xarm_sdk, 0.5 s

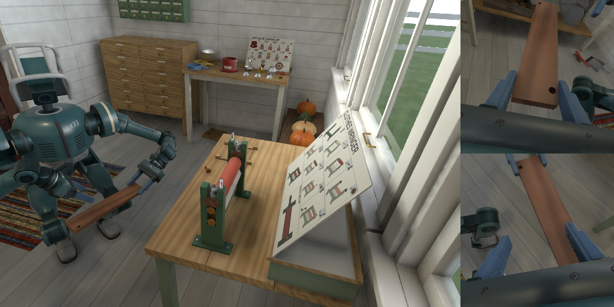R 443 -34 712, 0 63 -77, 100 1 0, 78. L 445 149 645, 13 -89 -44, -97 -21 15, 58. Base. Camera 1338 -196 1360, -60 61 -51, 69 72 4
right.set_servo_cartesian([442.8, -34.2, 711.8, 179.7, -39.3, 90.7])
right.set_gripper_position(606)
left.set_servo_cartesian([445.5, 149.4, 644.7, 160.8, -62.5, -60.5])
left.set_gripper_position(447)
base.move(0.0, 0.0, 0.0)

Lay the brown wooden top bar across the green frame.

right.set_servo_cartesian([442.7, -34.2, 711.8, 179.7, -39.3, 90.7])
left.set_servo_cartesian([448.5, 127.8, 666.5, 180.7, -60.6, -90.3])
left.set_gripper_position(370)
